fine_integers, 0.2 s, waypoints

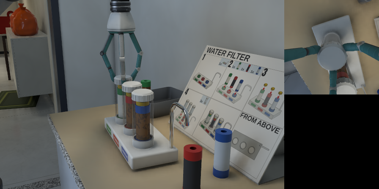R 490 -191 181, 0 0 -100, 68 -74 0, 48, tips 0 -30 198, 29 13 199, -24 17 199. Base. Camera 235 -1075 409, 32 90 -29, 94 -34 -1
49023,-19063,18085,29269,11410,17,4795,0,-3009,19809,2895,1307,19874,-2353,1742,19860,0,0,0

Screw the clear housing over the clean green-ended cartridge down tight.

49067,-19053,18074,29328,11249,4,3333,0,-2108,19609,1474,932,19574,-1377,720,19563,8,10,0
